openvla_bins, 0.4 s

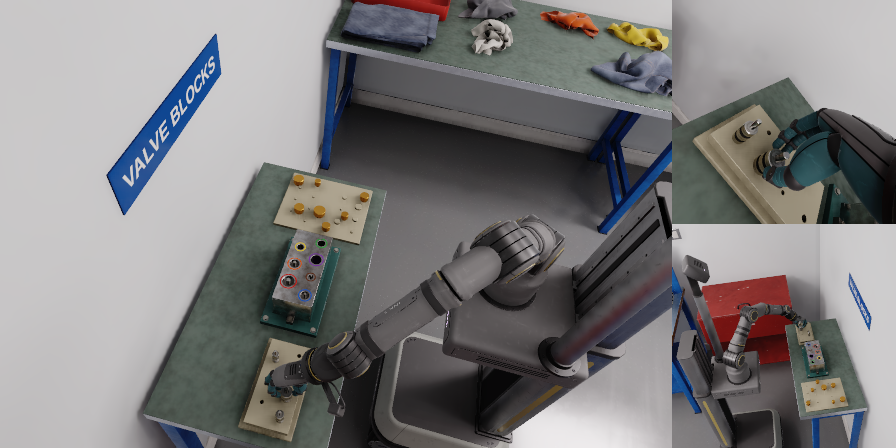R -99 337 946, -9 62 78, -99 -13 -1, 22, tips 13 22 105, 20 56 106, 5 56 106. Base. Camera 1018, 9 -61 -78

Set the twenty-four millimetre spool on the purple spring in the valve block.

128 129 129 128 128 128 15 128 131 127 127 126 127 128 126 127 128 128 128
